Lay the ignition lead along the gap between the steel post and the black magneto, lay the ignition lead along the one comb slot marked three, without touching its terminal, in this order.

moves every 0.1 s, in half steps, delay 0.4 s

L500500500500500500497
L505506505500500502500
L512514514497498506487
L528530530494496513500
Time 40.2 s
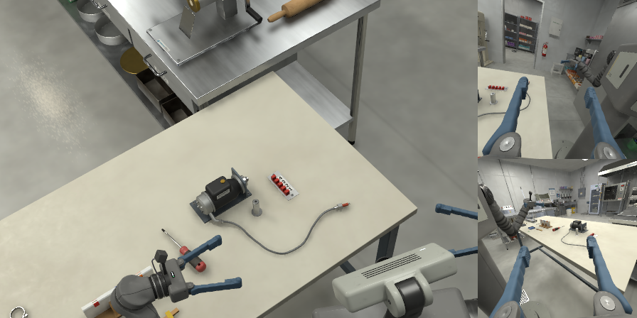C553 R603882471401507512511493599124e668917390 L469864446593507537538491408124e444918374

L546548548491494523490
L561562562488492531500
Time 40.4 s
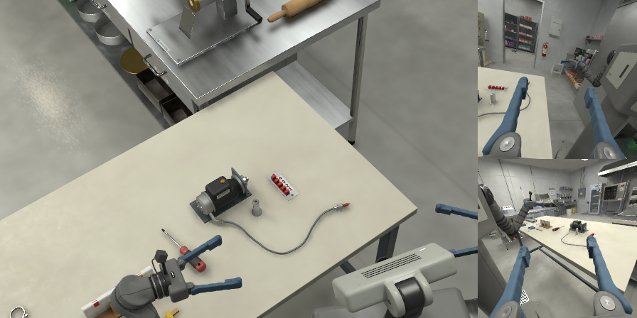C553 R603882471401507512511493599124e668917390 L469864446593507537538491408121e444918374

L570572571486492534490e493494521
L571576576485490536500
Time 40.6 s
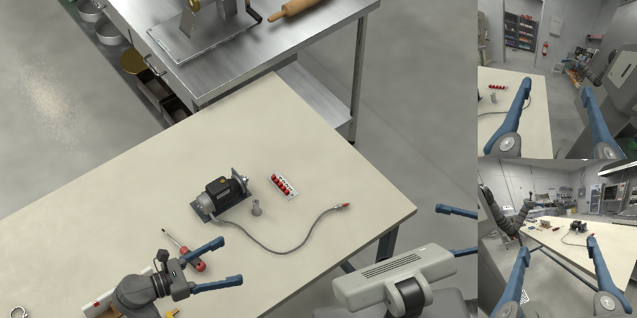C553 R603882471401507512511493599124e668917390 L471866448592510538539491408111e444918374

L573578578485490536490
L573578578485490536500
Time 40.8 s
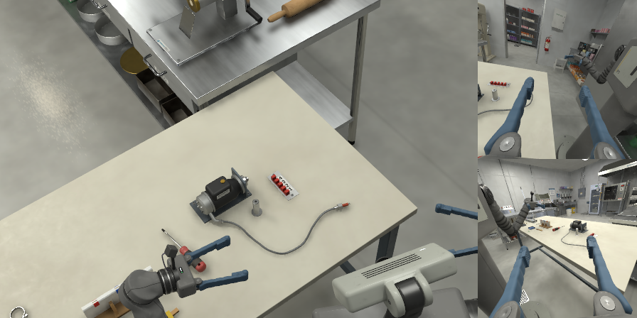C553 R603882471401507512511493599124e668917390 L475870453590518539541491409101e443918375

L573576576485490536490
L571578576485488536500e492486560
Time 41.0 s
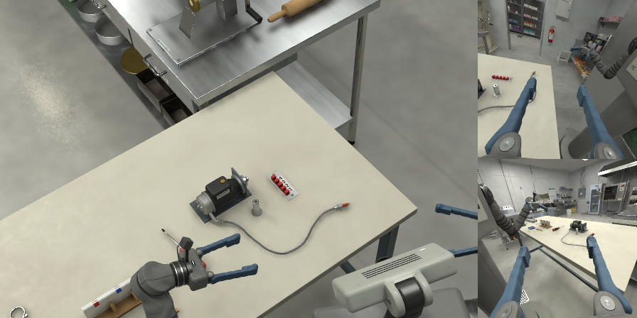C553 R603882471401507512511493599124e668917390 L481877459587529540544491410091e442917377

L571578576485488536490e497486568
L569580575486488534500e505488575
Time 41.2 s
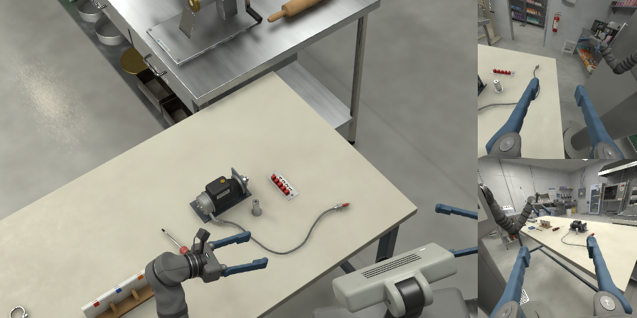C553 R603882471401507512511493599124e668917390 L487883465583539540547492412081e441916380

L569582573486490534490e508486580
L568586571486490532500e510484580
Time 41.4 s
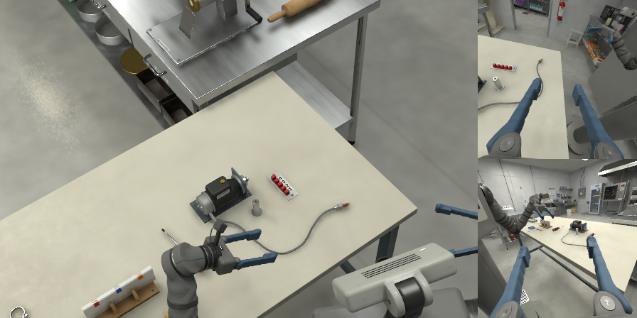C553 R603882471401507512511493599124e668917390 L493889471577549540549493413071e440915385

L566588569488492533491e500474577
L559596562491492527500e490468563
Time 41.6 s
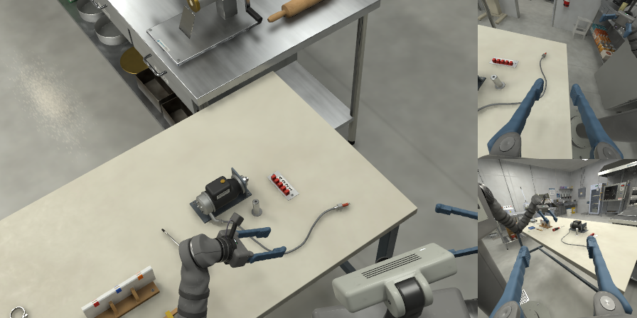C553 R603882471401507512511493599124e668917390 L499896478571558540553495415061e440914391

L550604553493494523496e494478544
L538602537e502492518
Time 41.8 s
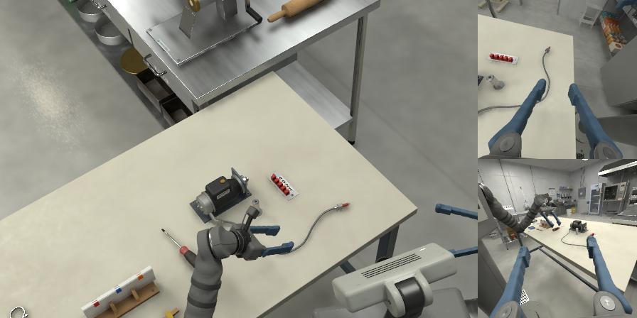C553 R603882471401507512511493599124e668917390 L505903483564566539555496417050e441912397

L527592524497496508500e504502501
L514568514e501504492
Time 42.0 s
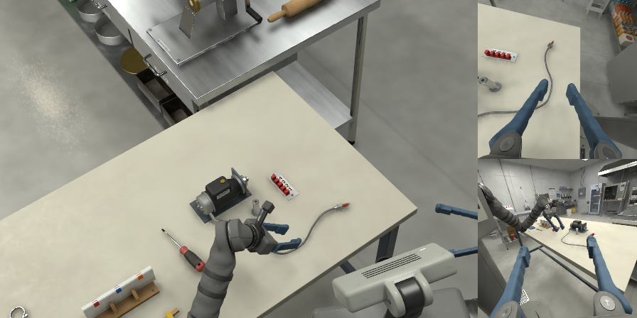C553 R603882471401507512511493599124e668917390 L510910489557573538557498418041e441910403

L507546507e499504490
L503524504
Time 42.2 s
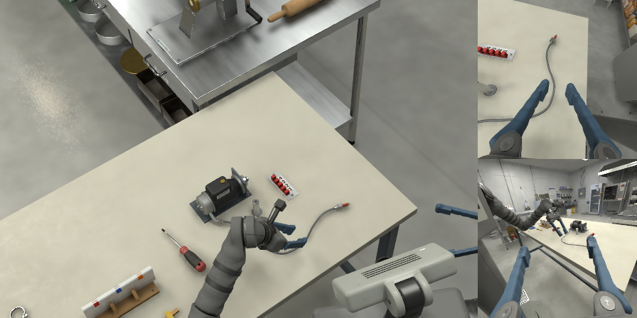C553 R603882471401507512511493599124e668917390 L514919493553577537558500419037e441909406

L502512500
hold
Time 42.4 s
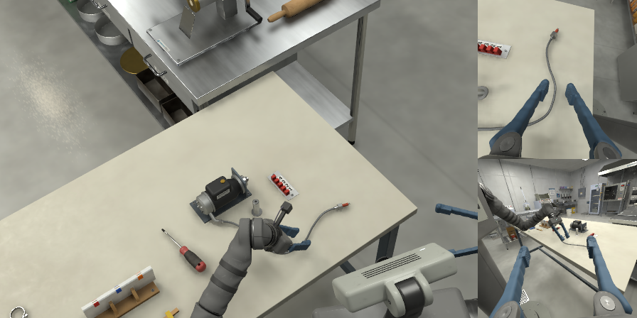C553 R603882471401507512511493599124e668917390 L516926494551577537559500419037e441909406

hold
hold
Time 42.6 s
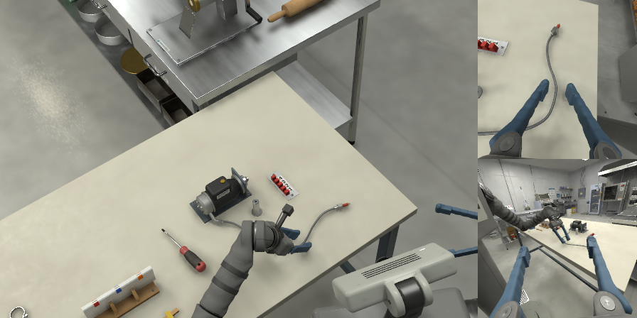C553 R603882471401507512511493599124e668917390 L516928494551577537559500419037e441909405

L500500500500500500487
L500502502
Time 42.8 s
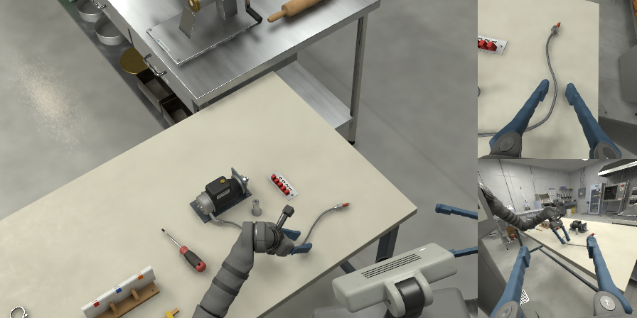C553 R603882471401507512511493599124e668917390 L516929494551577537559500419037e441909405

L502506502
L502510502
L500514500
L500514500
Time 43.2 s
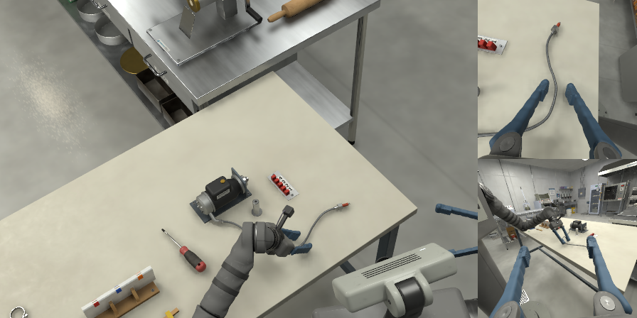C553 R603882471401507512511493599124e668917390 L516929494551577537559500419037e441909405

L500514500
L500512500
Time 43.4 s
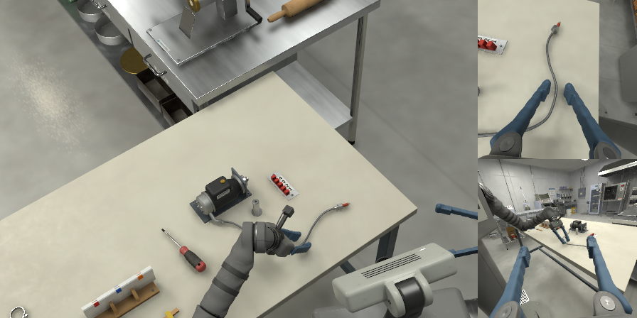C553 R603882471401507512511493599124e668917390 L516929495551577537559500419024e441910405

L500500500
hold
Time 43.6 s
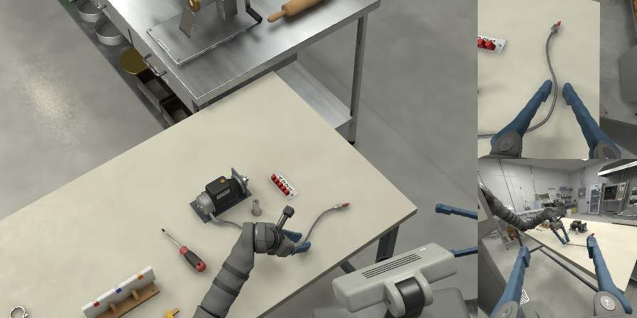C553 R603882471401507512511493599124e668917390 L516930495551577537559500419024e441910404

hold
hold
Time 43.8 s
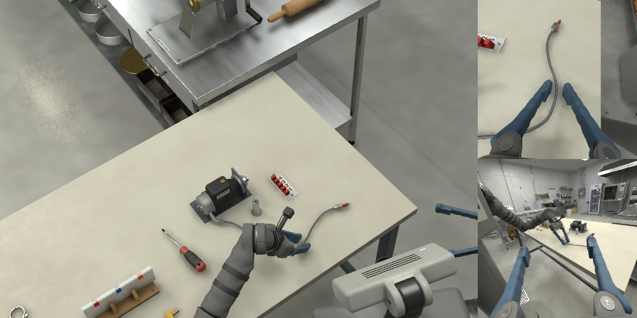C553 R603882471401507512511493599124e668917390 L516931495551577538559500419024e441910404

hold
hold
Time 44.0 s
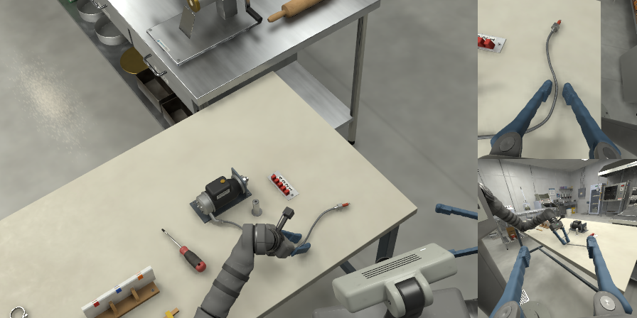C553 R603882471401507512511493599124e668917390 L516931495551577537559500419024e441910404

L500500500500500500476
hold
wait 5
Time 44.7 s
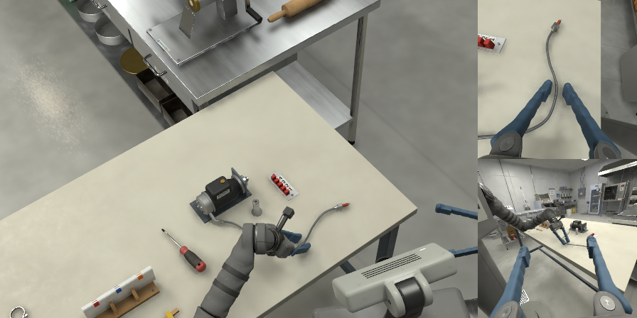C553 R603882471401507512511493599124e668917390 L516931495551577537559500419024e441910404

hold
L499486504502502500500
